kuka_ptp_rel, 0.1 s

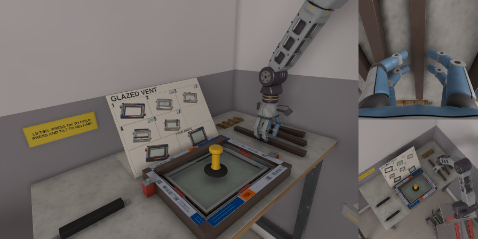R joints -13 38 111 0 31 -100, 771 119 32, 0 0 -100, -40 92 0, 40, tips 19 -29 146, 18 28 147, -18 28 146, -18 -29 146. Torso joints 445. Base. Camera 107 625 429, 91 -18 -37, -22 -97 -6

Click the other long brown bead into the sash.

PTP_REL {A1 0.03, A2 0.31, A3 0.02, A4 0.00, A5 -0.33, A6 -0.03}
GRIP(24.7)
SET_thumb({thumb_x 0.0, thumb_y 3.3, thumb_z 0.0})
SET_index({index_x 0.0, index_y -3.3, index_z 0.0})
SET_middle({middle_x 0.0, middle_y -3.6, middle_z 0.0})
SET_ring({ring_x 0.0, ring_y 3.6, ring_z 0.0})
